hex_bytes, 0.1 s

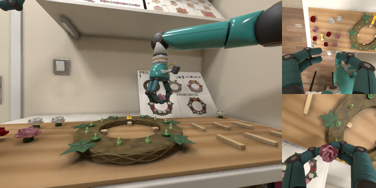R 72 37 402, 0 100 -1, -79 -1 -62, 7, tips 0 -17 129, 12 8 131, -12 8 131. L -343 -197 243, 0 100 0, 99 0 16, 32, tips 0 25 130, 12 -24 131, -12 -24 131. Base. Head -9 0. Camera 981, 0 0 100, 100 0 0

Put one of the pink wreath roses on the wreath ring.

7E88498017E87FE7D2F5A800800800800800800800800800800800800800800800BE1800800800800800800800800800800800800800800
